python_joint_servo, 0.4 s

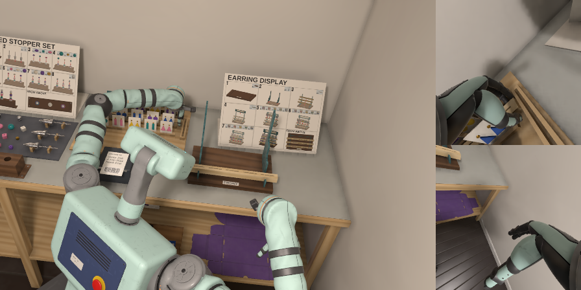R joints 134 121 -60 132 -126 147 -167, 358 -350 195, -23 13 -96, 84 -48 -26, 81, tips 13 -10 103, 18 89 104, 3 90 105. L joints 122 74 -98 77 99 -79 96, 728 366 32, 0 -7 -100, -79 -61 4, 30, tips 13 -18 104, 18 -60 105, 3 -61 105. Torso joints 61. Base. Camera -275 -558 1089, 62 44 -65, 65 -75 11
right.servo_j([2.337, 2.106, -1.041, 2.296, -2.193, 2.571, -2.908])
right.gripper.move(0.081)
right.move_thumb(0.013, -0.010, 0.103)
right.move_index(0.018, 0.089, 0.104)
right.move_middle(0.003, 0.090, 0.105)
left.servo_j([2.122, 1.290, -1.717, 1.341, 1.736, -1.377, 1.668])
left.gripper.move(0.030)
left.move_thumb(0.013, -0.018, 0.104)
left.move_index(0.018, -0.060, 0.105)
left.move_middle(0.003, -0.061, 0.105)
torso.move(0.061)
base.move(0.000, 0.000, 0.000)

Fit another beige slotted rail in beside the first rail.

left.servo_j([2.122, 1.289, -1.716, 1.340, 1.737, -1.378, 1.667])
left.gripper.move(0.018)
left.move_thumb(0.013, -0.023, 0.104)
left.move_index(0.018, -0.054, 0.105)
left.move_middle(0.003, -0.054, 0.105)
